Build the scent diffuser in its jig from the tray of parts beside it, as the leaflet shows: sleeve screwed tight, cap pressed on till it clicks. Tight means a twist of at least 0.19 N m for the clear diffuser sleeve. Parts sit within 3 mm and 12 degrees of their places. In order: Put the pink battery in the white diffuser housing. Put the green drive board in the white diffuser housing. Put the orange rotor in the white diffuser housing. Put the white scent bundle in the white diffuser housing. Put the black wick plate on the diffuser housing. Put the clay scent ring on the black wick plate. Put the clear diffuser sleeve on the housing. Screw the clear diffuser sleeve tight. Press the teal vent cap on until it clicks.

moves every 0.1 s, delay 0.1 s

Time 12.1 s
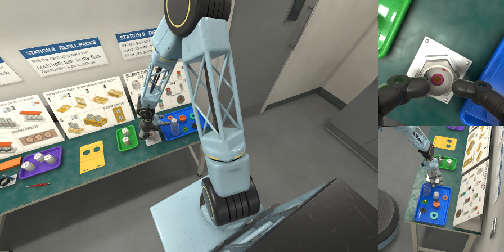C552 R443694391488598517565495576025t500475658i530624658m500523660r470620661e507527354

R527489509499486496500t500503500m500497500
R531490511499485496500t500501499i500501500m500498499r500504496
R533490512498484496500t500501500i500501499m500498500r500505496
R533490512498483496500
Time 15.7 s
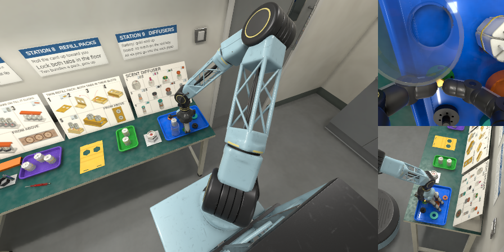C552 R493705408501600497478504597006t500483658i530615665m500512660r470619662e558547372

R500456499500503500500m500495498r500492506e506473473
R496455499500510500500i500499501r500492505e501472472
R492460497500518500500e494474474
R488468497500528499500m500494497r500495503e485476478
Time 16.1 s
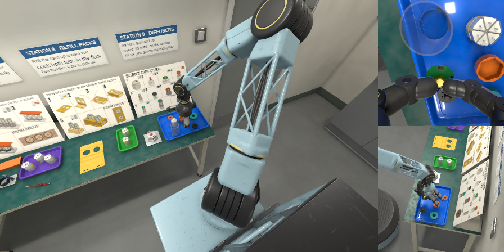C552 R492688407501600498486503599005t500483658i530615665m500512661r470609669e558536362

R486476496500535499500e478479482
R484484495500539499500e474482486
R483489494500540499500e472484488
R483493494500540499500e471487490
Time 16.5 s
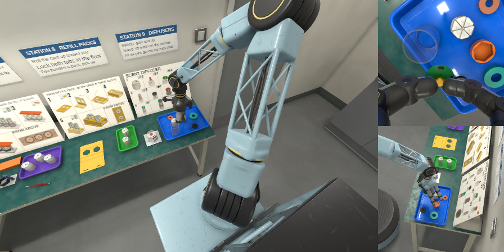C552 R487679406501600498529502596005t500483658i530614666m500512661r470606671e551529356

R483496494500540499500e472489492
R484499495500540499500e472492493
R484501495500540499500
R483502494501540499500
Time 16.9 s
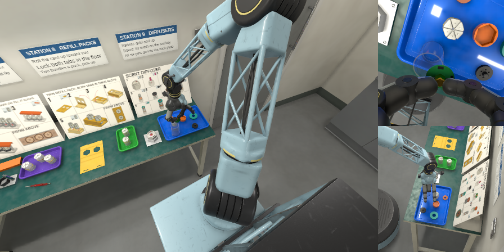C552 R480678403501600497581501559005t500483658i530614666m500512661r470606671e536524352

R483503494501540499500
R484504494501541499500
R484505495501541499500
R484505494500540499500e471497494
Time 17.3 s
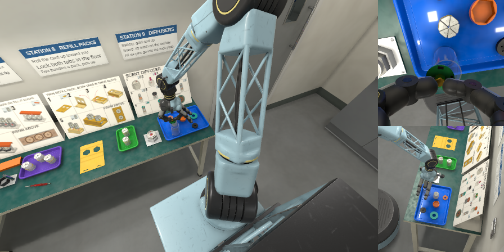C552 R474679401500600498599500511005t500483658i530614666m500512661r470606671e528522351

R483504494500540499500
R483504494501541499500
R484504495501541499500
R484504495501540499500
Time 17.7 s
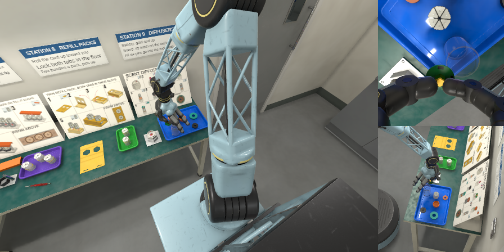C552 R467681399500600498589499454005t500483658i530614666m500512661r470606671e517521348

R484504495500539499500
R484504494500538499500
R484504494501538500500
R484504495501538500500
